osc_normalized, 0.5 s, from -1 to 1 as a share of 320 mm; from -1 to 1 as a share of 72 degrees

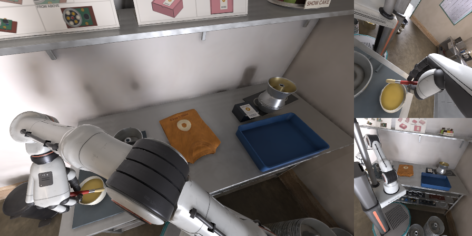R -40 596 1041, -1 14 -99, -76 -64 -8, 7, tips 22 51 176, 34 80 178, 8 79 179, -15 61 80, -31 59 72. Base. Head 26 50. Camera 8 193 1645, 58 28 -77, 44 -90 0

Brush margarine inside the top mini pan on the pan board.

[-0.005, 0.114, 0.009, 0.110, 0.031, -0.025, 1.00, 0.000, 0.000, 0.000, 0.000, 0.000, 0.000, 0.000, 0.000, 0.000, 0.000, 0.000, 0.000, 0.000, 0.000, 0.000, 0.000, 0.000, 0.000, 0.000, 0.000]
